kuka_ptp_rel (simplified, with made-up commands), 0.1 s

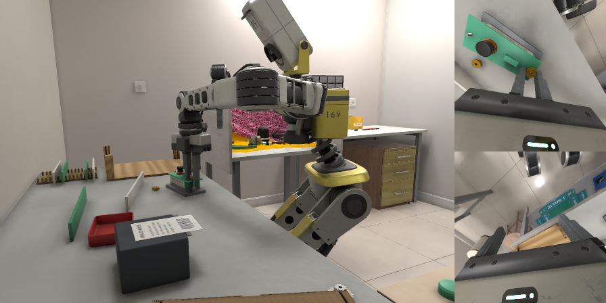R joints 100 52 -76 130 -71 103 -99, 309 -171 915, 0 0 -100, 0 100 0, 110. L joints 99 59 -101 118 -88 85 -65, 386 232 803, 0 0 -100, -83 56 0, 20. Torso joints 260. Base. Camera 284 1124 1022, 0 -99 -17, -100 1 -2

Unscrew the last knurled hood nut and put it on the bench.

R: PTP_REL {A1 -0.05, A2 0.02, A3 -0.03, A4 0.08, A5 -0.06, A6 -0.05, A7 0.04}
L: PTP_REL {A1 -0.14, A2 0.26, A3 0.40, A4 0.20, A5 0.04, A6 0.34, A7 11.26}
L: GRIP(0.0)
